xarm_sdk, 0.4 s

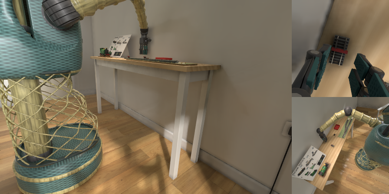R 864 175 866, -1 0 -100, -99 -12 1, 44. Base. Camera -78 -1081 855, 59 75 -29, 79 -61 4
arm.set_servo_cartesian([863.8, 174.8, 866.1, 179.4, -0.1, -82.9])
arm.set_gripper_position(337)
base.move(0.0, 0.0, 0.0)

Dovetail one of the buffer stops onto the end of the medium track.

arm.set_servo_cartesian([868.6, 178.5, 866.4, 180.0, 0.0, -83.0])
base.move(0.1, 0.0, 0.0)
